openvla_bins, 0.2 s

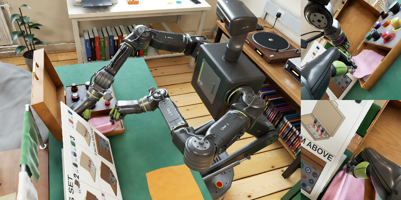R -280 117 992, -6 89 45, -88 16 -44, 0, tips 14 41 126, 25 49 125, 5 48 126, -10 43 56, -22 42 51. L -149 89 1026, -54 76 38, 84 43 33, 0, tips 15 -45 125, 26 -50 126, 6 -52 128, -10 -42 56, -22 -42 51. Base. Camera 1635, 8 -72 -69

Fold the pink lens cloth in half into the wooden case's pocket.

128 133 133 128 128 128 0 128 128 128 128 128 128 128 128 128 128 128 128 128 128 128 128 134 132 126 128 128 0 128 128 128 128 128 128 128 128 128 128 128 128 128 128 128 128 128 128
